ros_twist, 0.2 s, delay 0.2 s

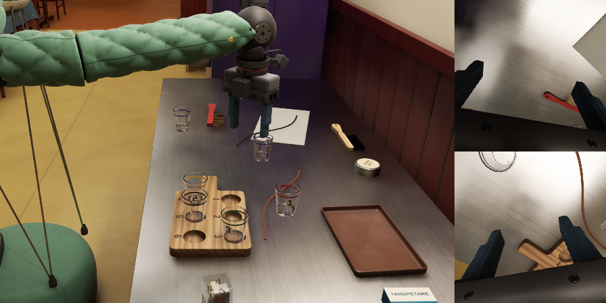R 645 -687 117, 0 -1 -100, 60 -80 1, 69. L 816 -164 208, 0 0 -100, 0 -100 0, 110. Camera 338 -1608 516, 25 87 -43, 97 -26 3

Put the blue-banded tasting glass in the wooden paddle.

right_twist: {linear: {x: 0.098, y: 0.109, z: -0.069}, angular: {x: 0.04, y: -0.02, z: 0.00}}
right_gripper: {position: 0.072}
left_twist: {linear: {x: 0.002, y: 0.000, z: -0.002}, angular: {x: 0.00, y: 0.00, z: 0.00}}
left_gripper: {position: 0.110}
